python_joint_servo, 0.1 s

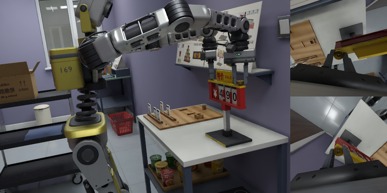R joints 110 22 -127 55 -57 79 152, 585 -215 275, 0 0 -100, -79 62 0, 27. L joints 92 -4 -84 41 87 -95 -157, 564 -5 275, 0 0 -100, -37 -93 0, 29. Torso joints 470. Base. Camera 42 -1142 465, 17 96 -20, 98 -19 -11
right.servo_j([1.923, 0.376, -2.215, 0.965, -1.003, 1.373, 2.656])
right.gripper.move(0.027)
left.servo_j([1.612, -0.068, -1.471, 0.709, 1.524, -1.664, -2.749])
left.gripper.move(0.029)
torso.move(0.470)
base.move(0.000, 0.000, 0.000)

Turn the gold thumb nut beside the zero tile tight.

right.servo_j([1.921, 0.376, -2.215, 0.964, -1.004, 1.372, 2.656])
right.gripper.move(0.044)
left.servo_j([1.611, -0.069, -1.472, 0.703, 1.523, -1.662, -2.753])
left.gripper.move(0.044)
